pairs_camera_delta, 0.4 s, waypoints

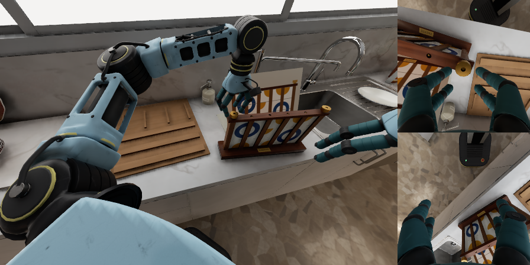R 306 61 248, 0 66 75, -85 -39 34, 112, tips 19 -66 131, 19 66 131, -19 66 131, -19 -66 131. L 118 -87 485, 0 66 75, -92 29 -25, 41, tips 19 28 131, 19 -29 131, -19 -28 131, -19 28 131. Base. Head 32 49. Camera 1480, 0 -66 -75

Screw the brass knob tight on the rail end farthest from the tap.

R: position x=+0 y=+0 z=+0 index index_x=+0 index_y=+0 index_z=+0 middle middle_x=+0 middle_y=+0 middle_z=+0 | L: position x=-11 y=+11 z=-10 rotation rx=-0.3 ry=-40.4 rz=-46.0 grip=+1 thumb thumb_x=+0 thumb_y=+0 thumb_z=+0 index index_x=+0 index_y=+0 index_z=+0 middle middle_x=+0 middle_y=+1 middle_z=+0 | base forward=+0 left=+0 turn_left=+0.0
